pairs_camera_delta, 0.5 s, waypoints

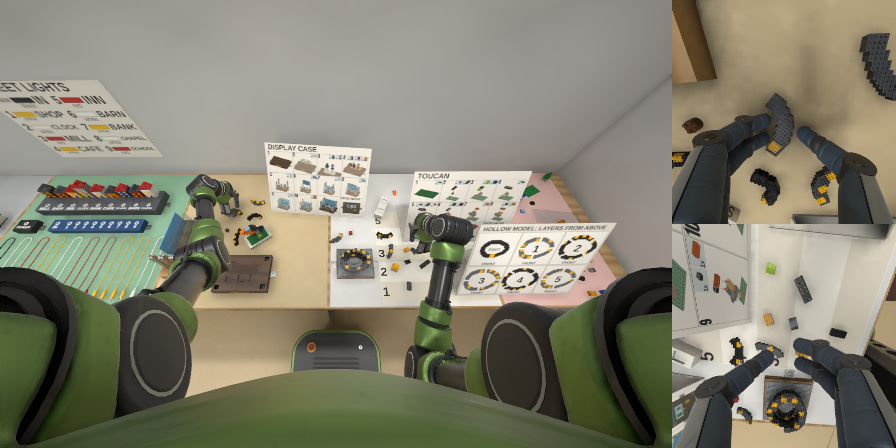R 280 70 799, 0 51 86, 19 84 -50, 21, tips 0 -20 145, 12 19 146, -12 18 147. L -458 -67 1014, 0 53 85, 18 -83 52, 29, tips 0 23 146, 12 -22 147, -12 -23 147. Base. Head 0 59. Camera 854, 0 -51 -86

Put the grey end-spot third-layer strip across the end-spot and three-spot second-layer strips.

R: position x=+0 y=+0 z=+0 grip=+1 thumb thumb_x=+0 thumb_y=+0 thumb_z=+0 index index_x=+0 index_y=+0 index_z=+0 middle middle_x=+0 middle_y=+0 middle_z=+0 | L: position x=+1 y=+2 z=+1 rotation rx=+0.0 ry=+0.0 rz=+0.0 grip=-10 thumb thumb_x=+0 thumb_y=-5 thumb_z=+0 index index_x=+0 index_y=+5 index_z=+0 middle middle_x=+0 middle_y=+6 middle_z=+0 | base forward=+0 left=+0 turn_left=+0.0
